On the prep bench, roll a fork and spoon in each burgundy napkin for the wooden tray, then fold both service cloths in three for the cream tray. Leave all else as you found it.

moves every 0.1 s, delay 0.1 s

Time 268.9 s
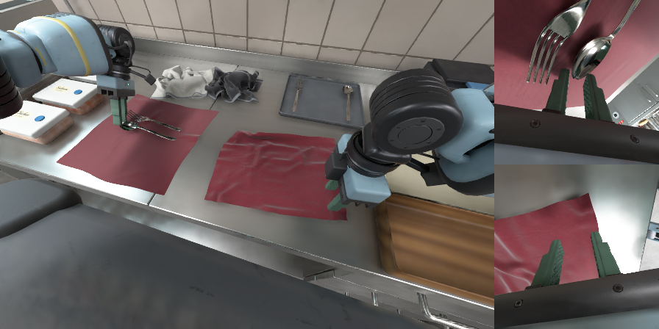C554 R547589292500600499483499401037e616540260 L404595357482582446514448416020e400534312 E517554

L499488502510507494503
L500485501512508494500
L501484500512509494500
L504488500512509493500
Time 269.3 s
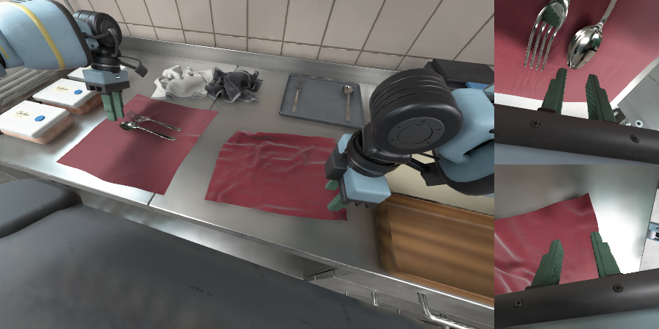C554 R547589292500600499483499401037e616540260 L404590358484591462500461408026e391530307 E517554

L508494500512509492500
L515497499513510492500
L522497497513510493500
L527497495511508493500e488498488
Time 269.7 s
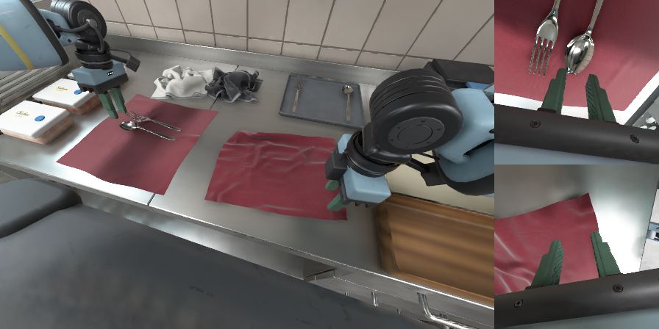C554 R547589292500600499483499401037e617540260 L409587357491598482482481404026e381528299 E517554

L529498494510507493500
L527499495509507495500
L523499495507506496500
L514500497504503497500
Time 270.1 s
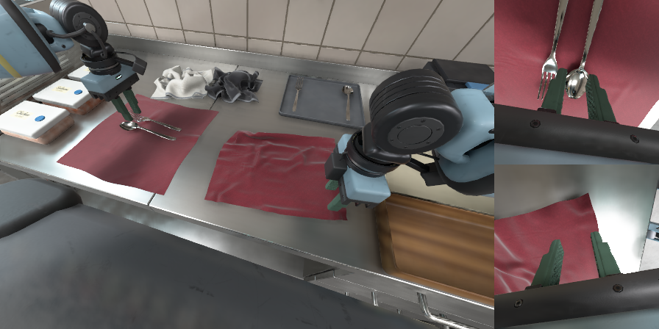C554 R547589292500600499483499401037e616540260 L421587355498600497470497405026e377528294 E517554

hold
hold
hold
hold
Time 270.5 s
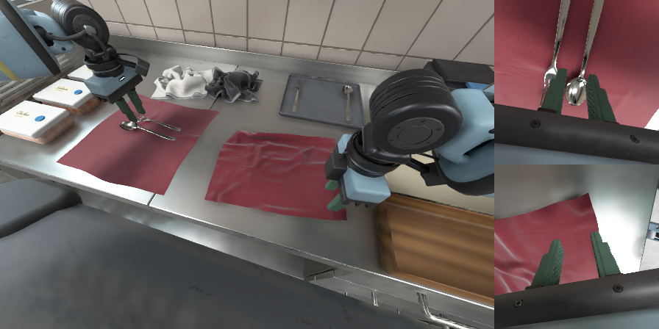C554 R547589292500600499483499401037e616540260 L423587354500600500468500405026e376529293 E517554

L502503498
L503506496500499500500
L503508495
L503509494500499500500
L503511495
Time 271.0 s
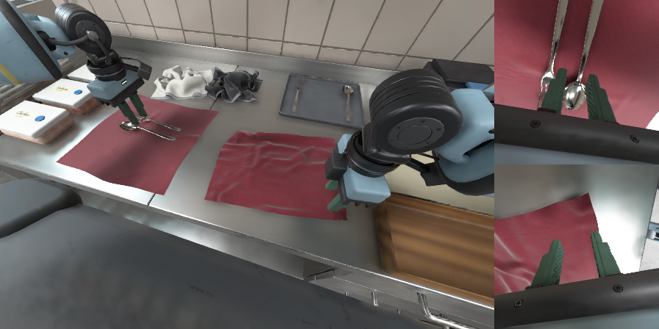C554 R547589292500600499483499401037e616540260 L424589353500600500469500405026e376530293 E517554

L503512496500499500500
L502512498
L501512499
L501511499
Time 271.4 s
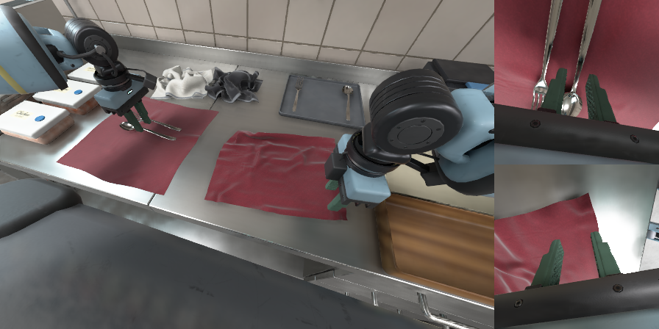C554 R547589292500600499483499401037e616540260 L426594351500600500471500404026e375531293 E517554

L501509499
hold
L500501500
L500500500500500500487
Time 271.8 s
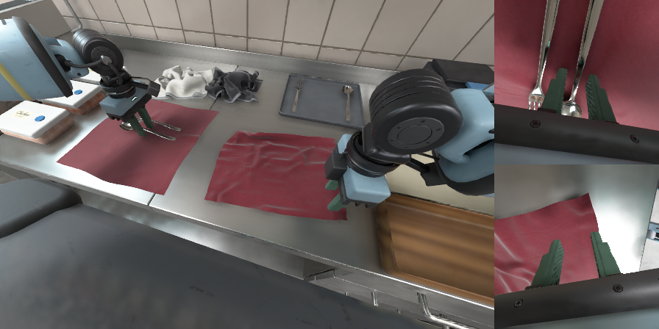C554 R547589292500600499483499401037e616540260 L426598351500600500471500404026e375532293 E517554

hold
hold
hold
L500500500500500500487
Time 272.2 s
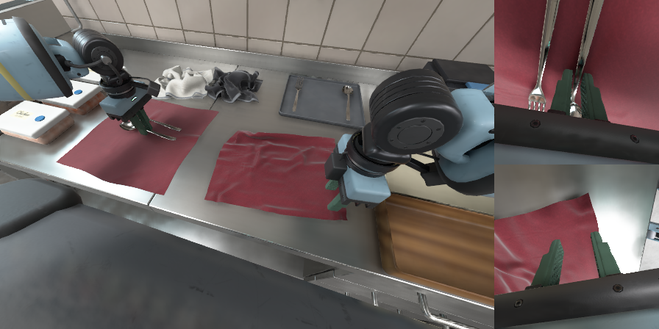C554 R547589292500600499483499401037e616540260 L426598351500600500471500404013e375532293 E517554

hold
hold
hold
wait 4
L500495501
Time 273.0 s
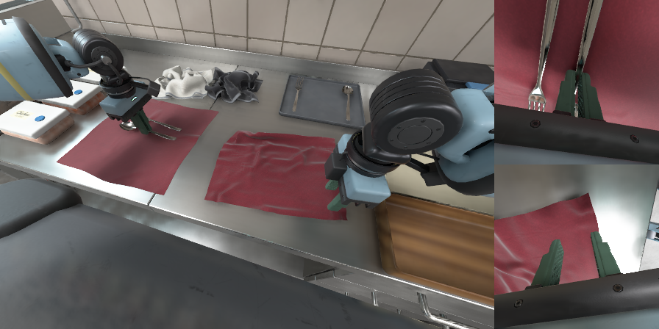C554 R547589292500600499483499401037e616540260 L426598351500600500471500404006e375532293 E517554

L500490501
L500488501
L500489502
L501492505e503494502
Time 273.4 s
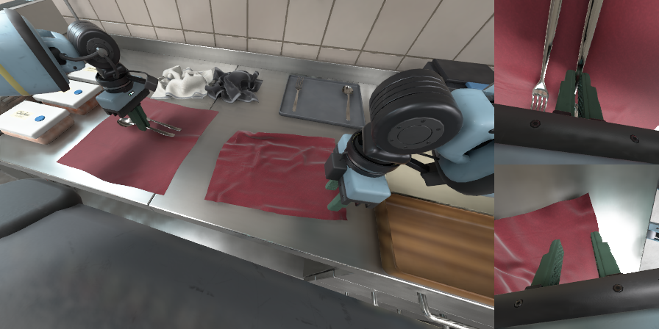C554 R547589292500600499483499401037e616540260 L426594351500600500471500404006e375531293 E517554

L503496508500501500500e506493505
L505498514500502500500
L506499519500503500500
L505500518500503500500
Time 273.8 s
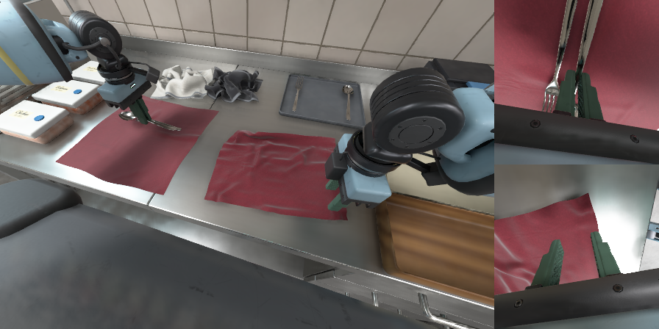C554 R547588292500600499483499401037e616540260 L427591355500600500469500405006e378529296 E517554

L504500514501502500500
L502502508
L500505504500501500500
L500507502
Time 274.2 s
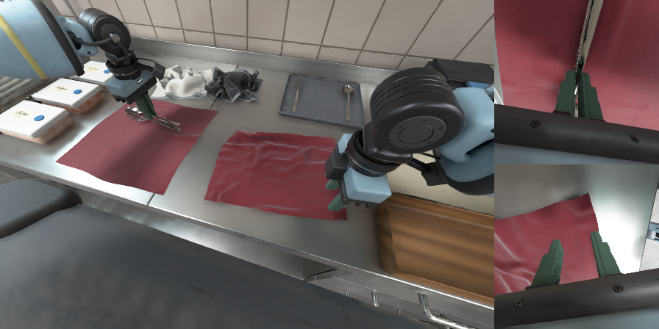C554 R547588292500600499483499401037e616540260 L429592361500600500466500406006e382528300 E517554

L500507501
L500505500
hold
hold
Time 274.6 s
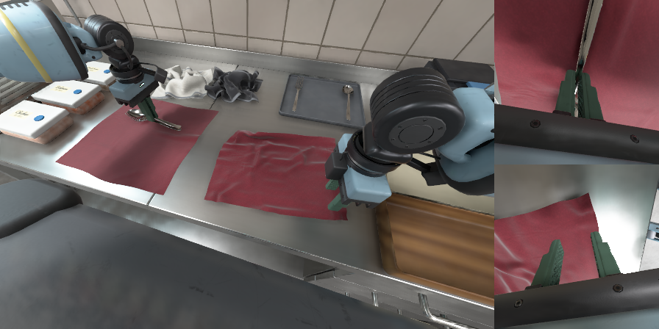C554 R547588292500600499483499401037e616540260 L429595362500600500465500406006e383529300 E517554

hold
L500501500
L500502500
L500502500
L500502500500500500510
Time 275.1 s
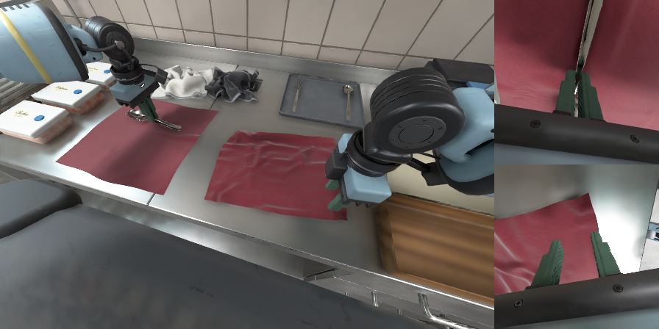C554 R547588292500600499483499401037e616540260 L429595362500600500465500406006e383529300 E517554

L500501500500500500504
L500500500500500500505
hold
hold
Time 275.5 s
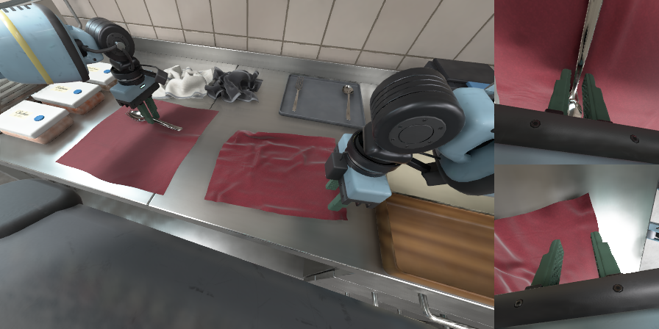C554 R547588292500600499483499401037e616540260 L429596362500600500466500406016e383530300 E517554

hold
L500500500500500500506
hold
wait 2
L500496500
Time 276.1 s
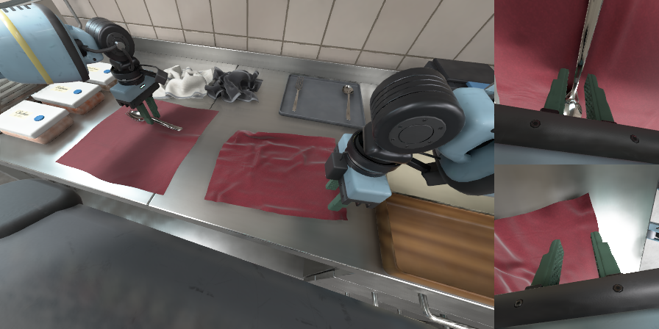C554 R547588292500600499483499401037e616540260 L429596362500600500465500406022e383530300 E517554

L500491500
L500488500
L500488500
L499488500
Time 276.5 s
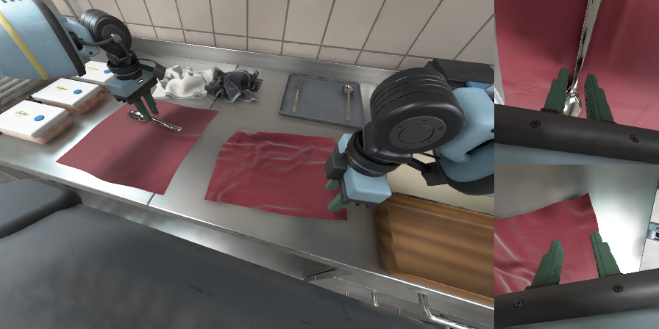C554 R547588292500600499483499401037e616540260 L429592362500600500465500406022e383529300 E517554

L500488500500500500503
L501490499500499500500
L504492497500499500503
L510493491500498500500
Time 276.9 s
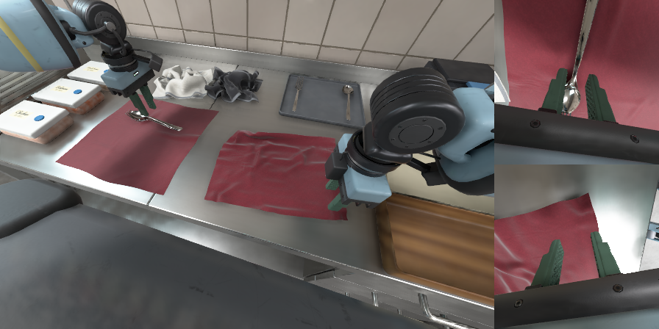C554 R547588292500600499483499401037e616540260 L429587361500600500466500406027e383527300 E517554

L516494485500497500500
L524495478500497500500e501492499
L530495472500498500504
L535495468500498500500
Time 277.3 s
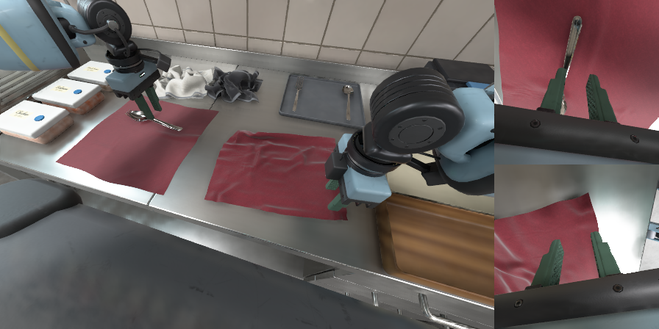C554 R547588292500600499483499401037e616540260 L436585355500600500470500405027e383525299 E517554

L537497466500497500503
L538497465500497500500
L537498465499497500500e513490508
L534500468499497499500
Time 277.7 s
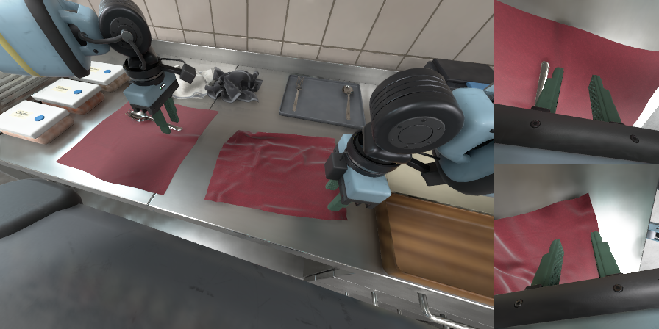C554 R547588292500600499483499401037e616540260 L454583338500600500474500403034e385523301 E517554

L532501470
L530502471500498500500
L530502471500498500500
L529504471499498500500e520490510
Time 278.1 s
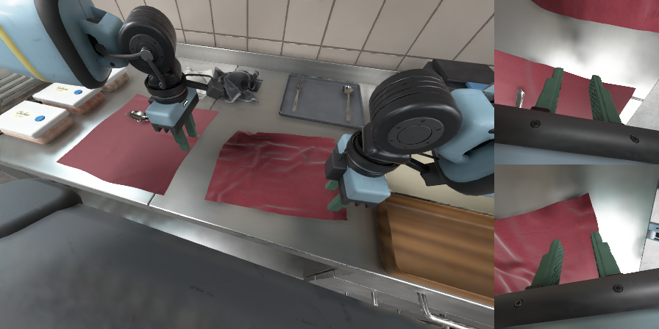C554 R547589292500600499483499401037e616540260 L468584325500600500478500403034e392520305 E517554

L528504472499498499500
L527504473500498499500
L525505475500498500500
L524506476
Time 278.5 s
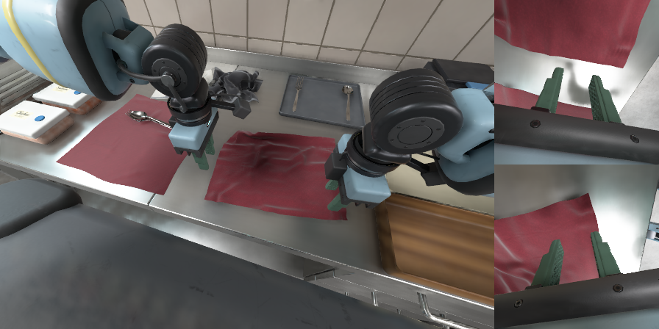C554 R547589292500600499483499401037e616540260 L480586312500600500481500402034e403516310 E517554

L522506478500499499500
L519505480500499499500e523496506
L516504483500499500500e521495505
L509503490e513497503
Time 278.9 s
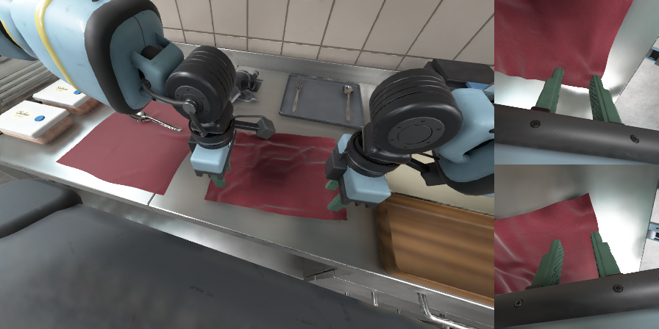C554 R547589292500600499483499401037e616540260 L488588304500600500483500402034e414514314 E517554

L503501497
hold
hold
hold
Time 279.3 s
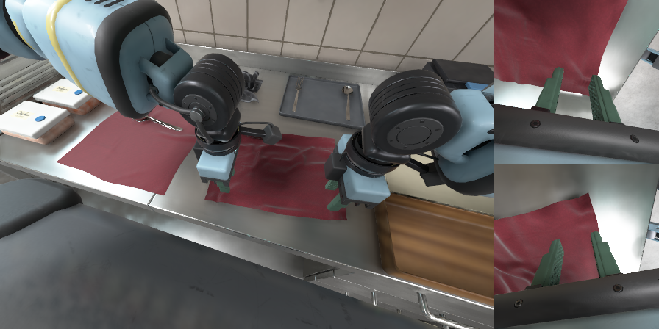C554 R547589292500600499483499401037e616540260 L491589301500600500483500401034e417514314 E517554

hold
R500505500 L500505500
R500510500 L500510500
R500513500 L500513500
R500514501 L500513500
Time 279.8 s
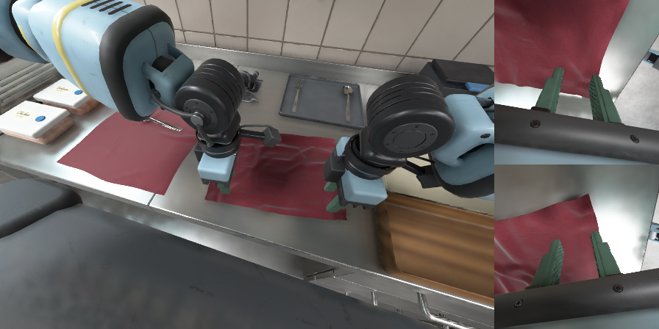C554 R547591292500600499483499401037e617541260 L491591301500600500483500401034e418515315 E517554

R500513500 L501513500
R499512500 L501512500
R500510500 L500509501
R500508500 L499508500
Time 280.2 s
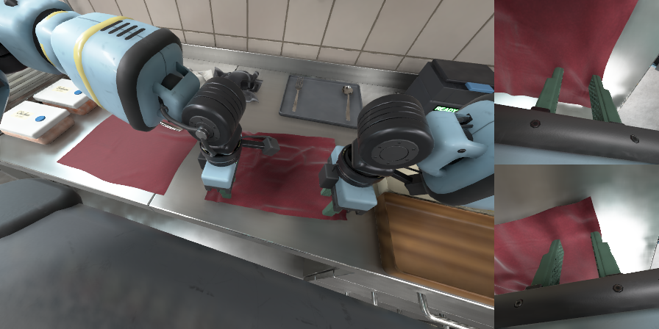C554 R547597292500600499483499401037e616545260 L491597301500600500483500401034e419518316 E517554

R500505500 L500506500
R500503500 L500504500
R500502500501500500497
hold
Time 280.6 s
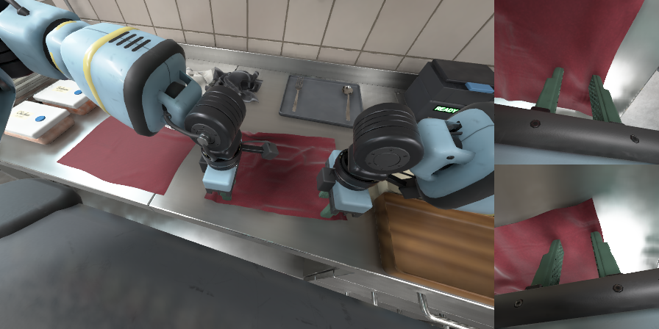C554 R547600292500600499483499401037e616546260 L491599301500600500483500401034e419520317 E517554

hold
hold
hold
R500501501500500500497 L500501500500500500497
hold
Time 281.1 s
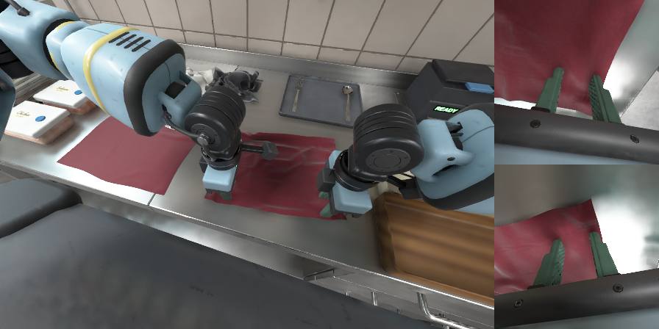C554 R547600292500600500483500401031e617546260 L491599301500600500483500401033e419520317 E517554

hold
R500501500
R500501500500500500495 L500501500500500500494
hold
hold
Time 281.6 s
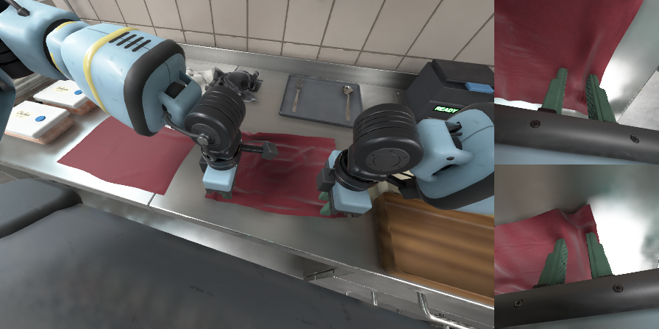C554 R547600292500600500484500401026e616546260 L491599301500600500483500401025e419520317 E517554

hold
R500501500500500500495 L500501500500500500495
hold
hold
hold
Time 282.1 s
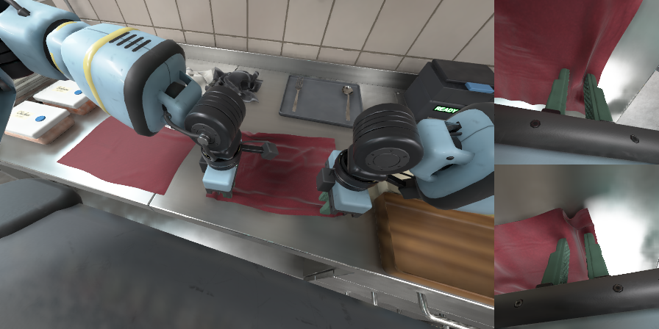C554 R547600292500600499484499401021e616546260 L491599301500600500483500401020e419520317 E517554

R500501501500500500495 L500501501500500500495
hold
hold
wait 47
R501501500501500500495 L500500500500500500495
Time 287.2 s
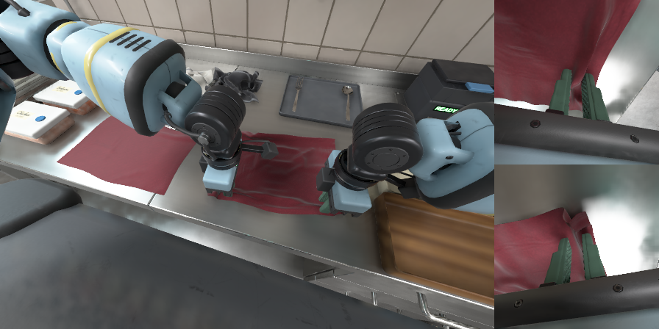C554 R547600292500600499484499401016e616546260 L491599301500600500483500401015e419520317 E517554

hold
R500501500500500500500
hold
hold
hold
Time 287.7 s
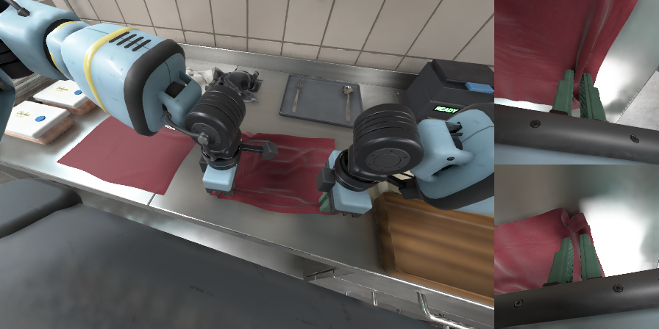C554 R547600292500600500484500401011e617546260 L491599301500600500483500401010e419520317 E517554

hold
hold
hold
hold
hold
hold
hold
hold
hold
hold
hold
hold
hold
hold
hold
hold
hold
hold
hold
hold
hold
hold
hold
hold
hold
hold
hold
hold
hold
hold
hold
hold
hold
hold
hold
hold
hold
hold
hold
hold
hold
hold
hold
hold
R500501500500500500497 L500501500500500500497
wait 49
R500501501500500500495
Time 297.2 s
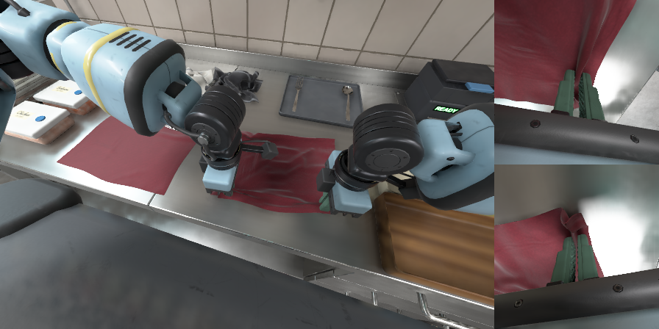C554 R547600292500600500484500401006e616546260 L491599301500600500483500401008e419520317 E517554

hold
hold
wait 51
R501497500 L500497500
R501493500 L500493501e498493498
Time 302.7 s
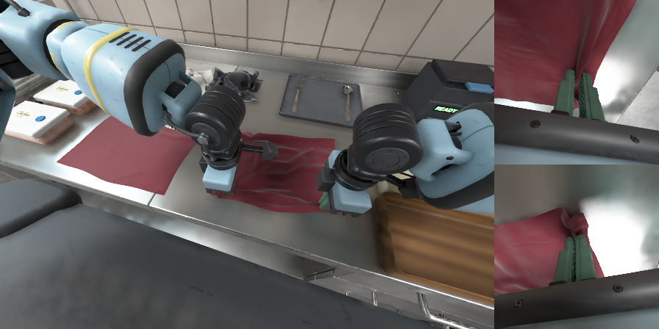C554 R547600292500600500484500401002e616546260 L491599301500600500483500401008e419520317 E517554

R500490501 L501490502
R500488502 L501488502
R501485503501500500500 L500486502501500500500
R501483504502501500500 L500483504502500499500
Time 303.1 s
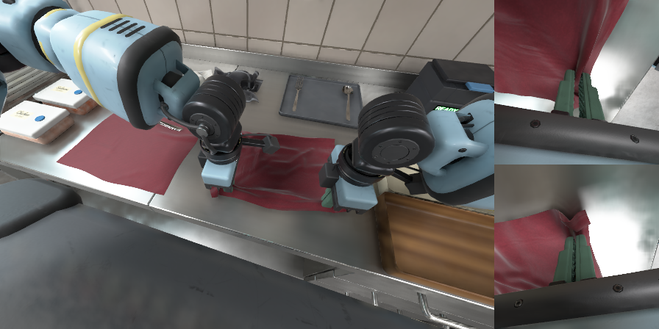C554 R547595292500600500484500401002e616544260 L491595302500600500483500401008e418517316 E517554

R501479506503501499500 L501479507504501499500
R501476509505501499500e500483500 L502476511505501499500
R502472513506501499500 L502472514506501499500
R503469515506501499500 L503469517507501499500
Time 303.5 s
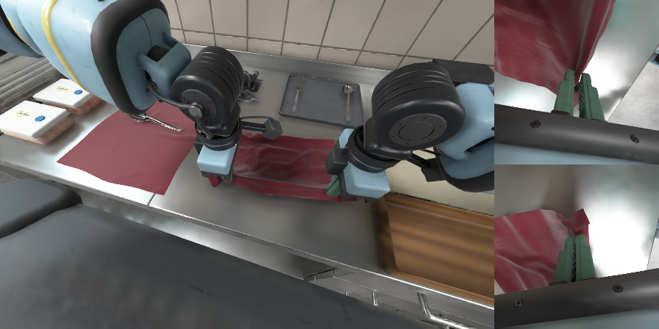C554 R547586295501600505482505402002e616538260 L491586305501600505482505402008e416513314 E517554

R503467517507501498500 L503467521507501499500e496483491
R503464520508502498500 L504464523507501499500e496483491
R503463521507502499500 L504463524507501499500e497485492
R503463522507501499500 L504463526507502499500e498489494
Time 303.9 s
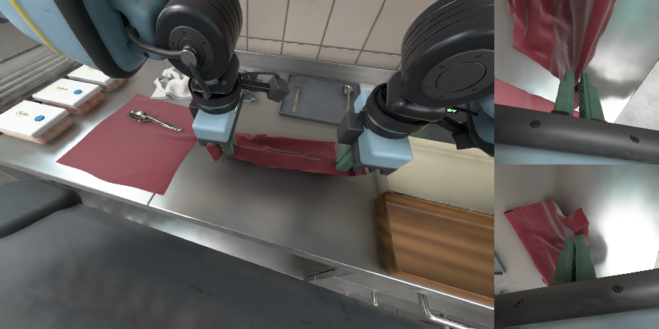C554 R549573302503599514481514403002e615530261 L493573313503599514481515403008e414505310 E517554

R504465523508501498500 L505464526508502499500e499498499
R505464523509502498500 L505464526509501498500
R505464524510502498500 L505464527509501498500
R504464524510501497500 L505463527510501498500e503500501
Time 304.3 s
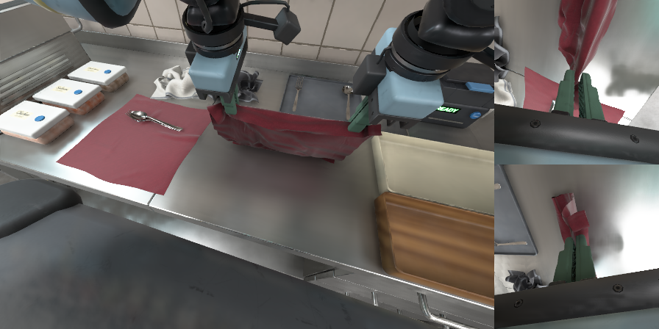C554 R551555313506596527479527406002e612522261 L495555325506596527479528406008e414503308 E517554

R505464526510501497500 L505464528510501497500
R505464527510502498500e490480500 L506466529509501497500
R505467526510502498500 L506467529510501498500
R505469524510501498500 L506469527510502498500
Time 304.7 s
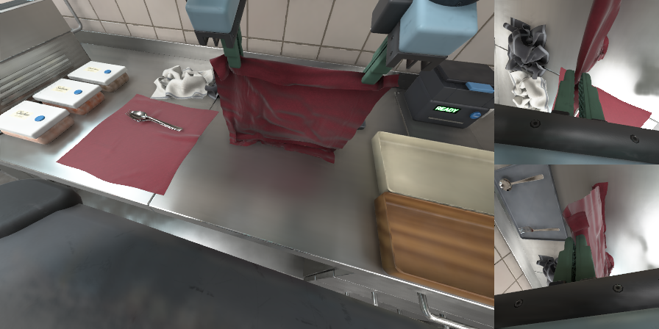C554 R553539324510591540478541412002e608514262 L498539338511591540479542412008e416501308 E517554

R504472523510501498500 L506472526509502498500
R505475523509502498500 L505476525509501498500
R504480522508501498500 L504479523508501498500
R504482519507501498500 L505482521507501498500e506504504
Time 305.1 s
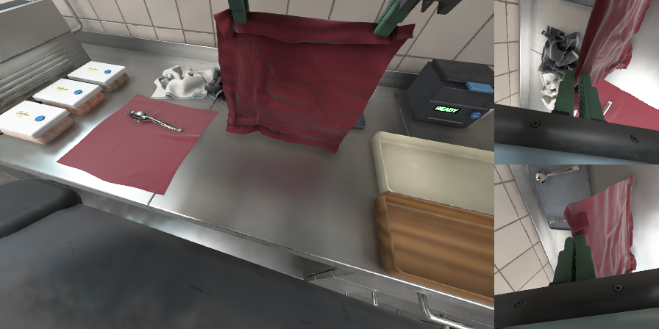C554 R555527334514585551478553418002e604509262 L500527348514585551478553418008e418499308 E517554

R504484517506501498500 L505485520506501498500e506506505
R503487516505501498500 L504488519505501498500
R503489515505501499500 L503488517504501498500
R503490514505501499500 L503490514504500499500
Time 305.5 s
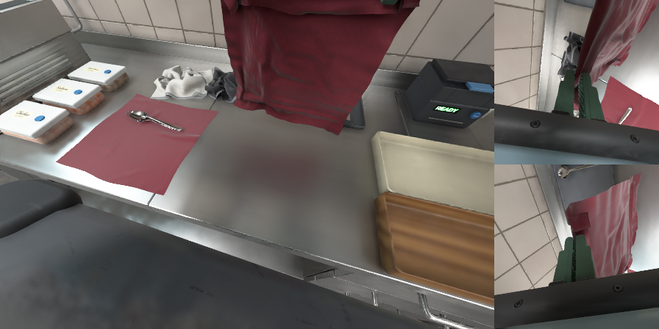C554 R557519343517579559478561424002e600506264 L502519359518579559478562425008e421500309 E517554

R503492512504501499500 L504492512504500499500
R503494510503501499500 L503494511504501499500
R502496505502500499500 L501497507
R500499501
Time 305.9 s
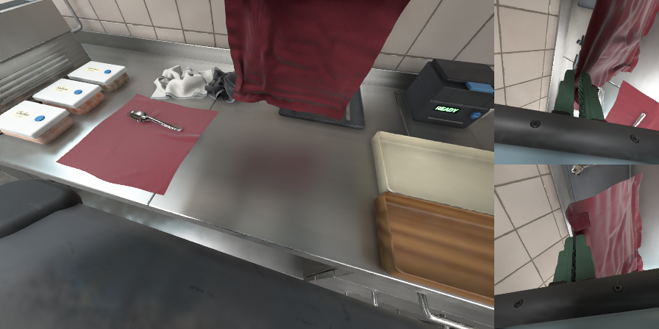C554 R558515348519575563478566428002e598506265 L504515364519575564478566428008e423500309 E517554

R500500500501500500500 L500500500500500500495
hold
hold
R500500500
